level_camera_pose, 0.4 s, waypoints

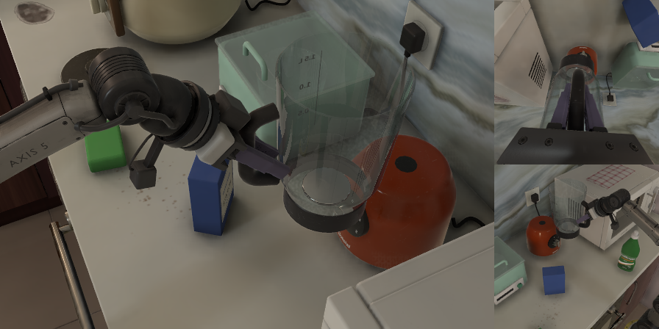R 30 551 490, 61 74 27, -40 0 91, 20. Camera 867, 0 75 66, 100 0 0
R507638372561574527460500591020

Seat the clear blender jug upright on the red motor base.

R532637389563573528459500591000
